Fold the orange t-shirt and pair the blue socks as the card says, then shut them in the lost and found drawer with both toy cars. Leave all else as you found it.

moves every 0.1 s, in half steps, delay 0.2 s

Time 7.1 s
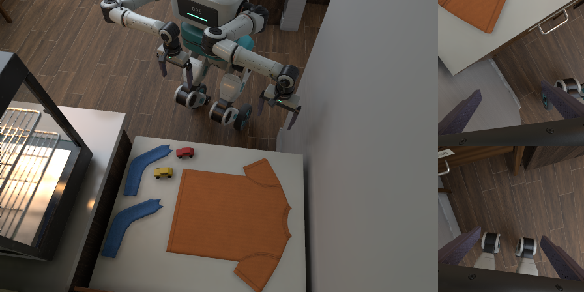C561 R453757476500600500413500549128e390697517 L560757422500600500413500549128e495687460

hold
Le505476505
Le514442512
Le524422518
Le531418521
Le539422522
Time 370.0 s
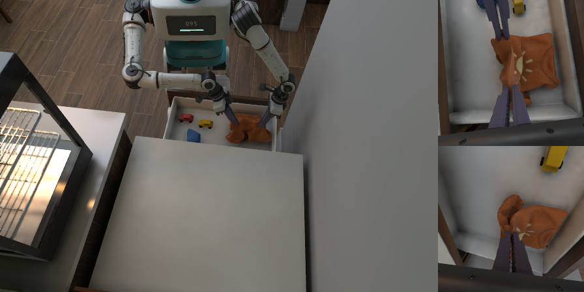C561 R522789437547586481511516598005e415726453 L551789434473596488510515598006e522670464

R497528471494502501500 L499528471492500499500e499530486
R499528471494502501500 L499528471492500499500e493538484
R500528469494500501500 L499528471494500499500e496534487
R499528471494500501500 L497528471494500501500e504528489
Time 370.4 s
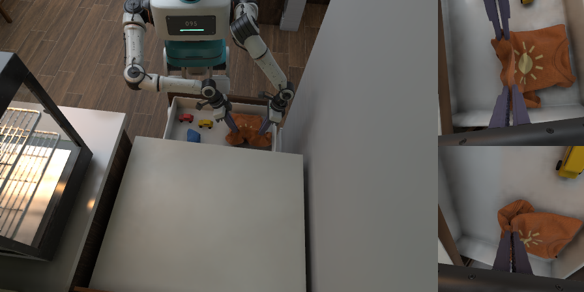C561 R521794432546586477511520597005e415728453 L551794429473595485510519598006e522675462

R497528471494500499500 L500528469492500500500e500530490
R498528469492500500500 L500528469492500499500e490536490
R498528469490500500500 L498528469490500498500e496532491
R498528469490500500500 L498526469490498498500e501526492
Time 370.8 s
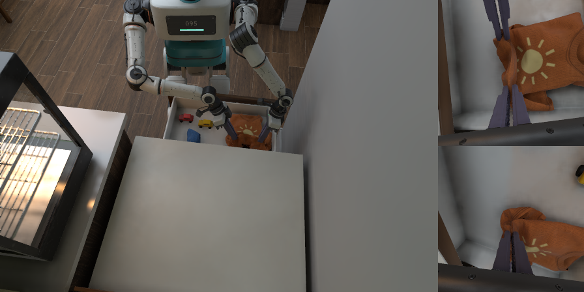C561 R521801424546585473511524596005e417731455 L550801421473594479510524597006e521685458

R497526471492500500500 L499526471490498498500e497530493
R498520477492500500500 L498520477492500500500e493530495
R499514486494500501500 L499514486494500501500e493522497
R500506492 L500506492496500499500
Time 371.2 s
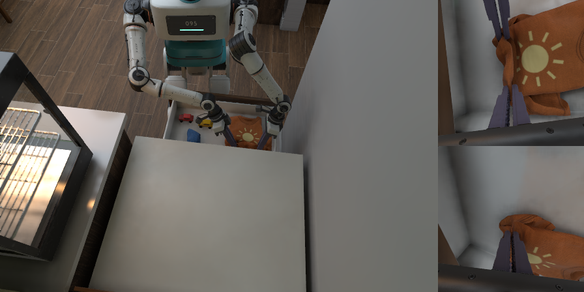C561 R521806418546583468511530595004e418733455 L550806416474593474510530595006e521689457

hold
hold
hold
hold
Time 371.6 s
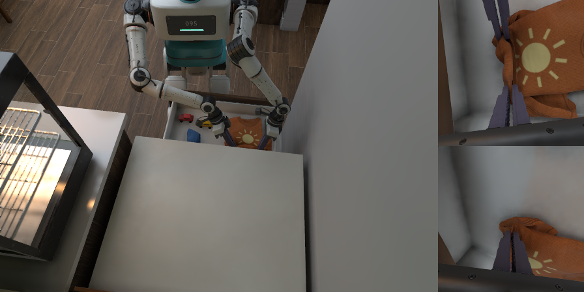C561 R521808417546582466511533594004e419734456 L550808414474592471510532594006e520692457

hold
R500502498500500500520 L500500498500500500518
hold
L500502500
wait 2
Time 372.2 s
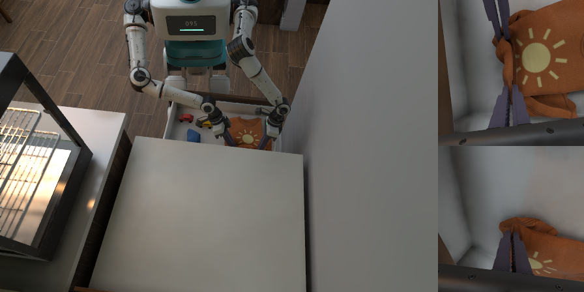C561 R521808416546582466511533594009e419734456 L550808413474592471510532594016e520692457

hold
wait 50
R498494502 L502494500
R493486505 L504486503
R488478508 L507476505
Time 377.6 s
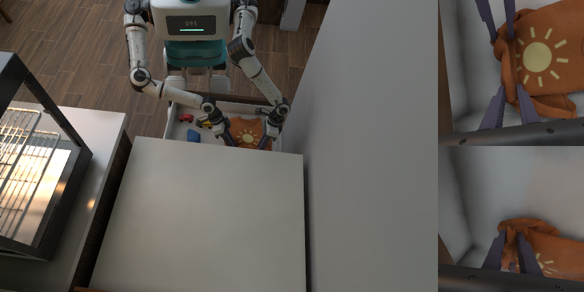C561 R520808416546582466511533594024e418734456 L550808413474592471510532594024e520692457

R486470512 L509468508
R483466513 L508464510
R481468513 L508468512
R479472514505502505503 L510472512502500498503
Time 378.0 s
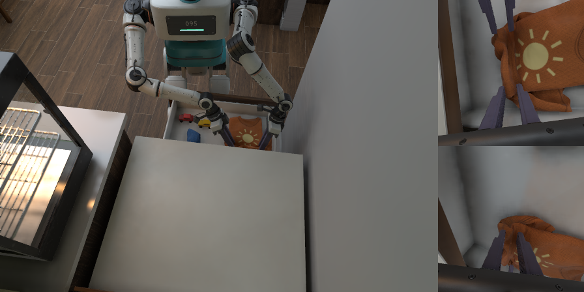C561 R518803418546582466511533594024e415732455 L551802415474592471510532594024e520689457

R478476518513502508500 L510476514507500495500
R478476520516502511507 L511480518512498492508
R476478520518502512500 L511482518514498488500
R478480520518502512504 L513482519516498489513
